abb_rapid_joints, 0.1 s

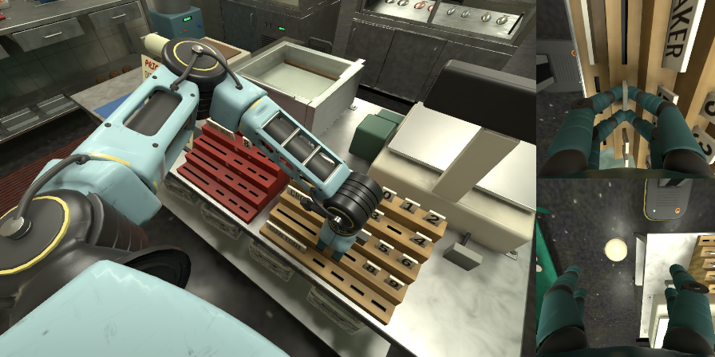R joints 10 117 2 106 -60 95 105, 376 -426 339, 0 0 -100, 0 100 0, 112, tips 19 -66 131, 19 66 131, -19 66 131, -19 -66 131. L joints 97 33 -115 121 -108 69 93, 398 80 82, 20 0 -98, 98 1 20, 0, tips 19 7 131, 19 -9 131, -19 -6 130, -19 5 130. Torso joints 804. Base. Head 39 50. Camera 113 47 599, 50 40 -77, 63 -78 0
T_ROB_R: MoveAbsJ [10.4,117.2,2.2,105.7,-60.4,94.9,105.0], vmax, fine, tool0;
T_ROB_R: g_MoveTo 111.7;
T_ROB_R: Set_thumb [18.6,-65.8,131.2];
T_ROB_R: Set_index [18.6,65.7,131.2];
T_ROB_R: Set_middle [-18.6,65.7,131.2];
T_ROB_R: Set_ring [-18.6,-65.7,131.2];
T_ROB_L: MoveAbsJ [97.1,32.5,-114.8,121.2,-108.5,69.3,93.4], vmax, fine, tool0;
T_ROB_L: g_MoveTo 0.2;
T_ROB_L: Set_thumb [18.6,7.3,130.9];
T_ROB_L: Set_index [18.6,-9.2,131.3];
T_ROB_L: Set_middle [-18.6,-5.8,129.7];
T_ROB_L: Set_ring [-18.6,4.9,130.0];
Set_torso [803.8];
Set_base [0.0,0.0,0.0];
Set_head [39.0,50.1];

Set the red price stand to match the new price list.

T_ROB_R: MoveAbsJ [10.5,117.2,2.2,105.7,-60.4,94.9,105.0], vmax, fine, tool0;
T_ROB_L: MoveAbsJ [100.8,35.3,-112.2,124.4,-103.4,72.7,91.7], vmax, fine, tool0;
T_ROB_L: g_MoveTo 0.0;
T_ROB_L: Set_thumb [18.6,-4.9,124.9];
T_ROB_L: Set_index [18.6,12.1,120.5];
T_ROB_L: Set_middle [-18.6,10.7,121.1];
T_ROB_L: Set_ring [-18.6,-11.1,120.8];
Set_base [0.0,-0.2,0.0];
